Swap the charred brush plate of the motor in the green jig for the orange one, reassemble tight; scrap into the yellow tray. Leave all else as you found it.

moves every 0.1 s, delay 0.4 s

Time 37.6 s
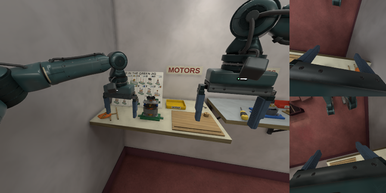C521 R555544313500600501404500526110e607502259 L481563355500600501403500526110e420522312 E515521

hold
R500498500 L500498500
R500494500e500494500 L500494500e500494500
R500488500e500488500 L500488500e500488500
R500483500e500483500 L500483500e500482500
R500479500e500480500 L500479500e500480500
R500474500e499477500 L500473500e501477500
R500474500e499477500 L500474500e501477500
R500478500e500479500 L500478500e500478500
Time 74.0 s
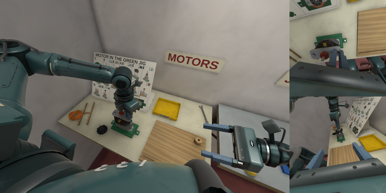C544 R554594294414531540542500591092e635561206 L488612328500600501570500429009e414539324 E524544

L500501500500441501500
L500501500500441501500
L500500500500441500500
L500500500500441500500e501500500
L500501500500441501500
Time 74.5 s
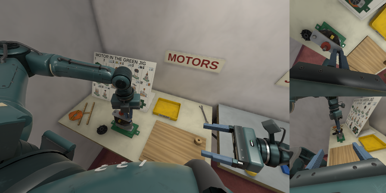C544 R554594294414531540542500591092e635561206 L488612328500600501600499509009e414540323 E524544

L500501500500441501500
L500501500500442500500
L500500500500442500500e501500500
L500500500500442500500
L500500500500441501500
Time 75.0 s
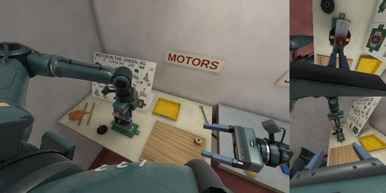C544 R555594294414531540542500591092e635561206 L488612328500600501537500593009e414541324 E524544

Re501500500 L500500500500441501500e501501500
L500500501500441501500
L500500501500442500500
L500501501501442500500
L500501500501442501500e500500501
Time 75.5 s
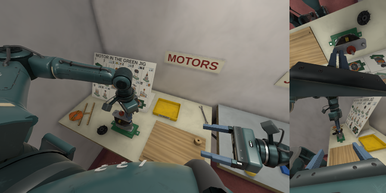C544 R554595294414531540542500591092e635562206 L488612328499600500435500576009e414543323 E524544

L500500501500442501500
L500500501500441501500
L499500500500441501500e500501501
L499501500501442501500
L499501500500446501500
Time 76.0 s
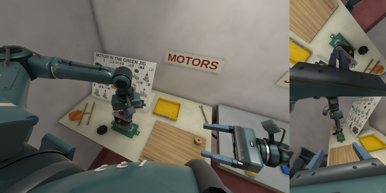C544 R555594294414531540542500591092e635561206 L488612328500600500403500477009e414543323 E524544

L499501500500466501500
L499501500500487500500
hold
hold
L499501500500501501510
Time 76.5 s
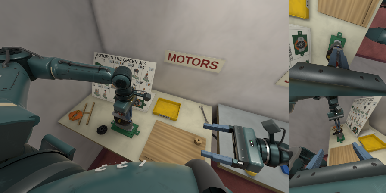C544 R554594294414531540542500591092e635561206 L488611328501600500469500405009e413544323 E524544

L499501500500501501508
L500500500
hold
L501500500500504500500
L500500500500524499500e500496501
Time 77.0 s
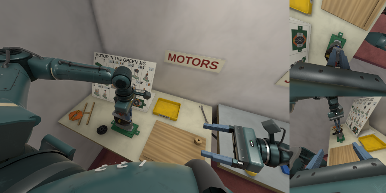C544 R554594294414531540542500591092e635561206 L488612328500600500474500403016e413544323 E524544

L500500500499546499500
L500500500500557500500
L500500500500559500500
L500500500500558500500e501498502
L500500500499558499500
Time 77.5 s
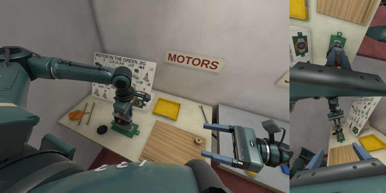C544 R554594294414531540542500591092e635561206 L488612328500600500451500413017e413543323 E524544

L500500500500559499500
Re500501500 L500500500500558500500e501497501
L500500500500558500500
L500500500500558500500
L500500500500559499500e501498500
